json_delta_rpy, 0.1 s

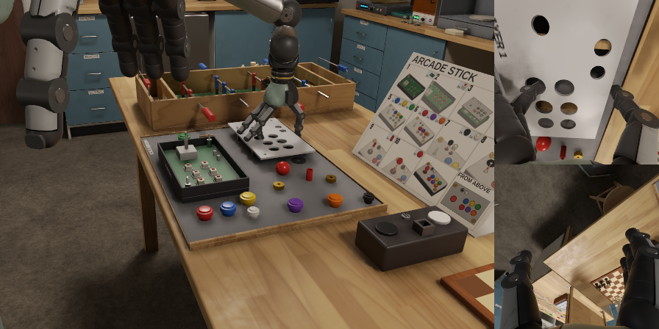R 493 -265 417, 0 0 -100, 0 100 0, 126, tips 0 -75 145, 23 74 147, 0 74 147, -23 74 147. L 479 599 44, 0 0 -100, 82 57 0, 90, tips 0 58 145, 23 -103 129, 0 -50 147, -23 -101 131. Base. Camera 655 -545 507, -20 88 -44, 97 23 2

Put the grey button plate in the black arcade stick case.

{"left": {"grip": 0.56, "thumb": {"thumb_x": 0.0, "thumb_y": -12.5, "thumb_z": 0.0}, "index": {"index_x": 0.0, "index_y": 4.0, "index_z": 3.0}, "middle": {"middle_x": 0.0, "middle_y": 18.5, "middle_z": -2.0}, "ring": {"ring_x": 0.0, "ring_y": 2.8, "ring_z": 2.8}}}
